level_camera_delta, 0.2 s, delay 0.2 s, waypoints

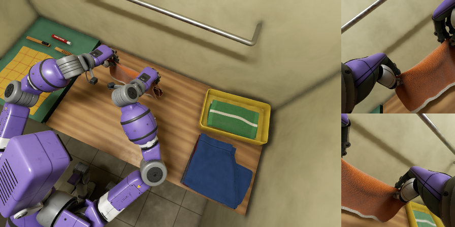R -51 724 408, 17 94 28, 50 -33 80, 4, tips 16 38 124, 23 56 126, 3 57 126, -13 50 122. L -218 722 494, 19 94 28, -54 34 -77, 3, tips 15 -39 124, 21 -56 126, 4 -58 125, -12 -51 122. Base. Camera 987, 5 94 33, 100 -5 0

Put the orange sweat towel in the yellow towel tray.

R500500500500500500496t505538479i496478489m501486493r501499500 L500501500498500500497t505462479i498523490m501512494r500500500 B550435468
